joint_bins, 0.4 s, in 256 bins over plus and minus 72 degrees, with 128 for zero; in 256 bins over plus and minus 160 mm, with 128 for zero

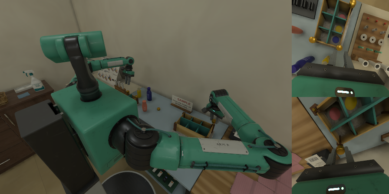R joints 79 51 -83 96 -105 84 -120, 648 -312 132, 16 -4 -99, 25 97 0, 29. L joints 91 63 -94 85 99 -103 29, 559 469 184, -31 -3 -95, -9 100 0, 24. Torso joints 660. Base. Camera -91 -458 772, 57 60 -56, 70 -71 -6

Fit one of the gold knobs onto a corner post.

126 127 127 127 127 127 127 0 128 128 128 128 128 128 128 55 128 128 128 128
